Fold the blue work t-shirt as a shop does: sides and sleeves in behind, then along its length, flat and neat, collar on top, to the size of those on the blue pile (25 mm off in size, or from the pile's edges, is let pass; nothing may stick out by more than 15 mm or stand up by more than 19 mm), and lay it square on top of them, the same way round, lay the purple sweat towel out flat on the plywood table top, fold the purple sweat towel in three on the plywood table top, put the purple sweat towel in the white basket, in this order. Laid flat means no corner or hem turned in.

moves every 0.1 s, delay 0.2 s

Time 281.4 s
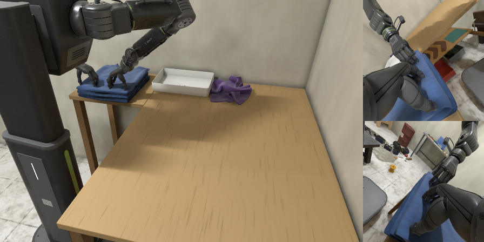C532 R424639538497600501404497527065t512500604i518578605m504578605r489578603l477579590e500548509 L385639548503600499402503521060t513496605i518424606m503424605r489426602l477424591e295563559

L500500499t500502499r500503500l500503500
R500502498 L500502499t500502499i500501499m500503500r500505500l500505500
R500505498 L500504499t500502499i500501499
R499506499 L500505499r500504500l500503500
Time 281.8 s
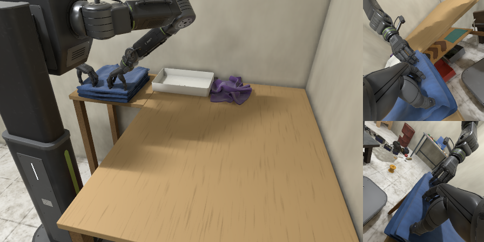C532 R424639538497600501404497527065t512500604i518578605m504578605r489578603l477579590e500548509 L385639548503600499402503521051t513490605i518427606m503426605r489429602l477428592e295563559

R499506499t500501500 L500505499t500499500i500502500m500503500r500504500l500503500
L500505499t500499500
L500504499m500503500l500502500
Lr500502500l500502500
